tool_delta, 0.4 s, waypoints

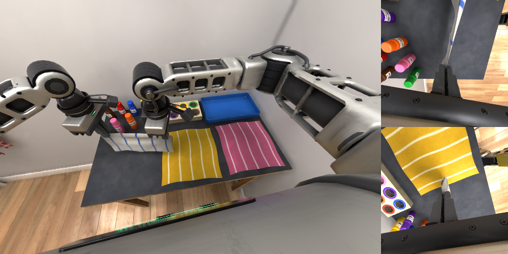R -86 371 226, 0 100 0, -5 0 -100, 2. L -290 370 234, 0 100 0, -5 0 -100, 2. Base. Head -12 55. Camera 1313, 0 82 57, 100 0 0

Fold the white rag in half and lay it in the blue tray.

R500500500500500500498 L500500500500500500498 B500500490 E500500
